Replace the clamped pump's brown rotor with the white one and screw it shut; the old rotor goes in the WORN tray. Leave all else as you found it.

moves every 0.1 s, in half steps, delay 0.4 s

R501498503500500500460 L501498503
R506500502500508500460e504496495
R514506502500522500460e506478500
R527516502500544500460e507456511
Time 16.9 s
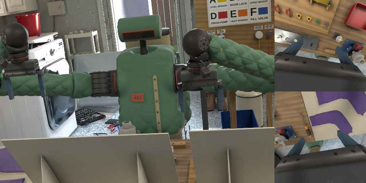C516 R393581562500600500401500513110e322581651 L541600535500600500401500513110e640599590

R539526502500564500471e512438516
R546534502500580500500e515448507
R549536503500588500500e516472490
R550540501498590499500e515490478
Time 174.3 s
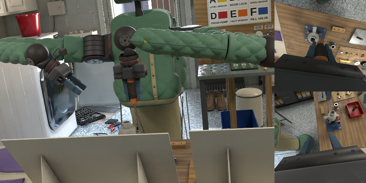C516 R437588591570571490487500401055e307545684 L486595567500600500595500469029e609565571

L503494503500442500500
L501496503500396500500e498490499
L502496501500388500500
L502496501500386500500
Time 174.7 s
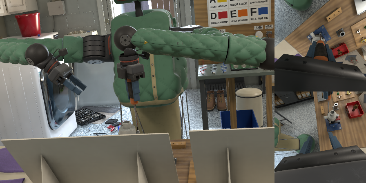C516 R437588591570571490487500401055e307546684 L486595567500600500551500414029e609567571

L502496501500388500500e496490499
L502496501500386500500
L501496503500386500500
L503498503499384502500
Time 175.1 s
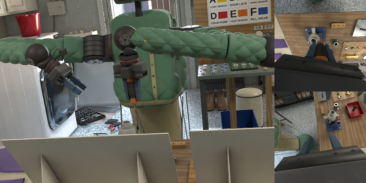C516 R437588591570571490487500401055e307546684 L486594567500600500594500467029e609565571

L504496501500386500500e500490500
L504496501500388500500
L502496501500386500500
L501498503500384500500e496492499
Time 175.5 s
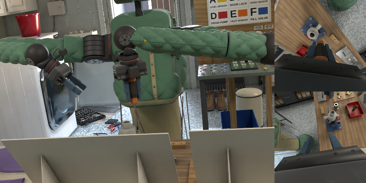C516 R437588591570571490487500401055e307545684 L486594567500600500589500546029e609562572

L501498503500388500500
L503496503500388500500
L504496501499384502500e502490501
L504496501499386502500
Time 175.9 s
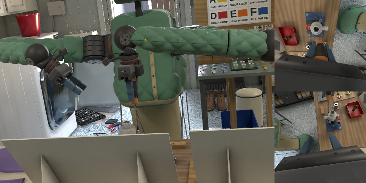C516 R437588591570571490487500401055e307546684 L486594566500600500527500596029e610560572

L503496503500386500500
L503498503500388500500e494488500
R502498501 L501496503500386500500
L501496503500386500500
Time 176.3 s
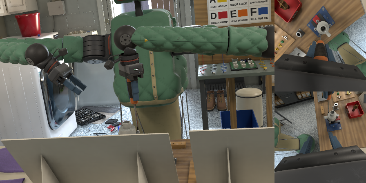C516 R437588591570571490487500401055e307545684 L486594566500600500449500586029e611557572

L503496503500384500500e498488499
L503498503499384502500
L503496503499384502500
L503498503499386502500e496486501
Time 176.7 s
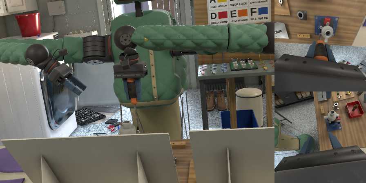C516 R437588591570571490487500401055e307546684 L486594567500600500403500524029e611554573

L502496501500386500500
L501498503500442500500
L501504503500528500500
L504506501500590500500e497524495
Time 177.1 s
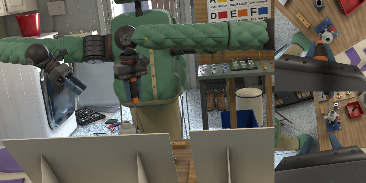C516 R437588591570571490487500401055e307545684 L486594567500600500416500446029e611551573

L504504501500612500500
L504500501500612500500
L502500501498614499500e494522494
L502500501498614499500
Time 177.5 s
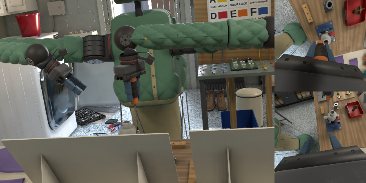C516 R437588591570571490487500401055e307545684 L486595567500600500426500433029e612549574

L502500501498616499500
L502500501498614499500e491518495
L502500501498616499500
L502500501498616499500
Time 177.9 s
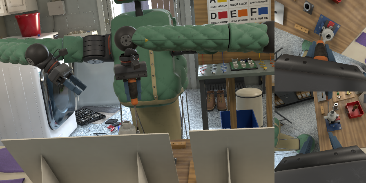C516 R437588591570571490487500401055e307545684 L486595567499600500400499506029e612553573

L502500501498614499500e491518495
L502500501498614499500
L504500501498612499500
L504500501498614499500e493520496
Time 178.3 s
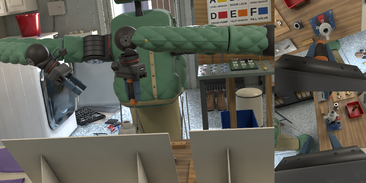C516 R437588591570571490487500401055e307546684 L486595567499600500436500577029e611556573

L502500501498614499500
L501500503498616499500e493514496
L501500503498616499500
L503500503498616499500
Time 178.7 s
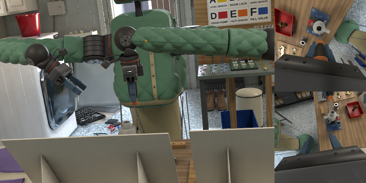C516 R437588591570571490487500401055e307546684 L486595567499600500511500599029e610559572

L504500501498612499500
L504500501500612500500e492514498
Re503498490 L504500501500616500500
L503500503498616499500
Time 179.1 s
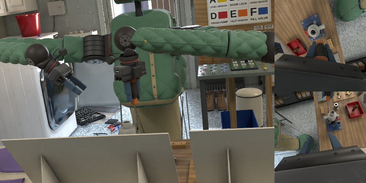C516 R437588591570571490487500401055e307545684 L486595567500600500580500560029e610561572

L503500503498612499500
L504502501500612500500
L504500501500614500500
L504500501500602500500e492512498
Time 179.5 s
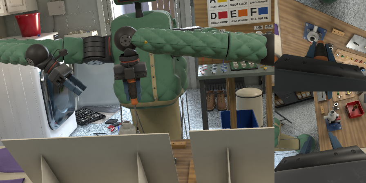C516 R437588591570571490487500401055e307546684 L486595567500600500599500483029e610563572

L503500503498560499500
hold
hold
L502500501500500500500
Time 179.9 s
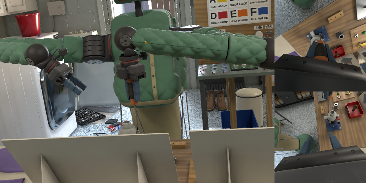C516 R437588591570571490487500401055e307545684 L486595567499600500558500418029e609566571

hold
hold
L504496501
L504492501500492500500
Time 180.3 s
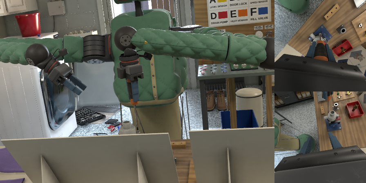C516 R437588591570571490487500401055e307545684 L486595567499600499542500409029e609566571

L504492501500454500500
R503496503 L501492503498412499500
L501496503500390500500e496490499
L501496503500386500500
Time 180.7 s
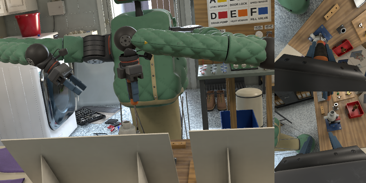C516 R437588591570571490487500401055e307545684 L486595567499600500542500409029e609566571

L504496501500386500500
L502496501500386500500
L502498501500386500500e496490499
L501498503500388500500
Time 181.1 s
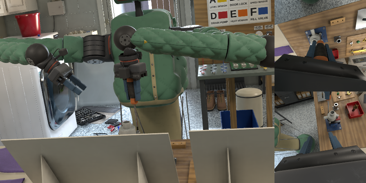C516 R437588591570571490487500401055e307545684 L486595567500600500586500449029e609565571

L503496503499388502500
L504496501499384502500e502494501
L504496501500386500500
L502496501500386500500
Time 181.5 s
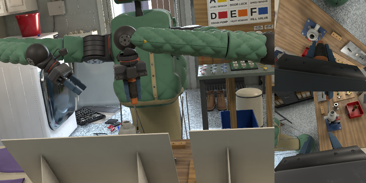C516 R437588591570571490487500401055e307545684 L486595566500600500596500527029e609562572

L501498503500386500500e496492499
L501496503500386500500
L504496501500386500500e500488500
L504496501499386502500
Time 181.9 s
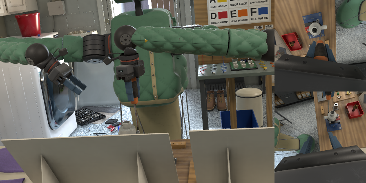C516 R437588591570571490487500401055e307545684 L486594566500600500547500588029e610560572

L503498503499384502500e497486501
L503498503500388500500
L501498503502388501500
L502496501500386500500
